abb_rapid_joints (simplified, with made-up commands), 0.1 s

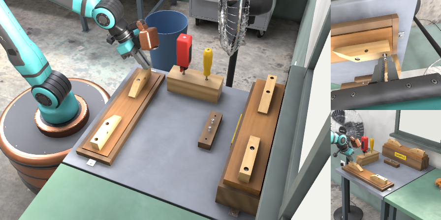R joints -16 -21 130 -1 40 1, 521 128 81, 50 13 -86, -26 96 0, 8. Camera 1087 -575 800, -39 56 -73, 84 54 -3
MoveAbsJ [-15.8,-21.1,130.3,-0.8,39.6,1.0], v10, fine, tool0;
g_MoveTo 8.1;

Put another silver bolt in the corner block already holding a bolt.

MoveAbsJ [-15.9,-21.0,130.6,-0.8,39.2,1.0], v30, fine, tool0;
g_MoveTo 0.0;
